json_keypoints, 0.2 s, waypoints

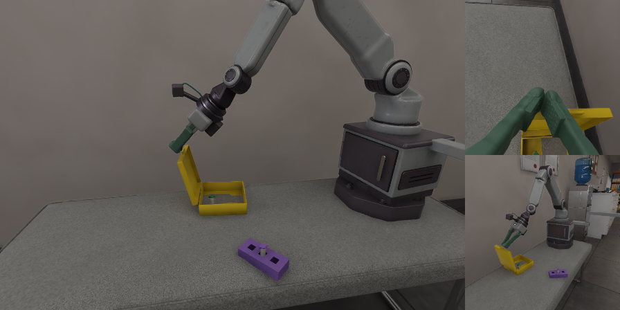R 560 -107 198, 62 -32 -72, -47 -88 0, 0. Camera 600 477 395, -28 -89 -37, -95 30 -1
{"arm": {"points": [486.1, -68.6, 284.2, 564.8, -98.6, 198.1, 555.5, -116.3, 198.1]}}

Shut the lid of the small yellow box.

{"arm": {"points": [504.4, -105.4, 274.7, 581.4, -138.3, 188.1, 571.4, -155.7, 188.2]}}
